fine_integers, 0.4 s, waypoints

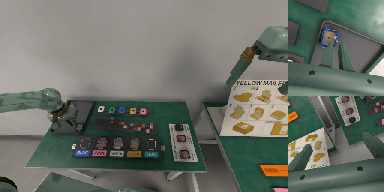R 410 -212 400, 0 0 -100, 0 100 0, 110. L 347 451 46, 1 0 -100, -35 94 0, 12. Base. Camera 147 18 584, 66 15 -74, 22 -98 0
41028,-21173,39951,4,-31405,2,11000,34659,45123,4627,-5536,30837,-45,1244,0,0,0

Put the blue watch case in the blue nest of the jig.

41036,-21192,39946,2,-31404,0,11000,34611,45084,2342,-5490,31074,-147,1244,-6,10,2
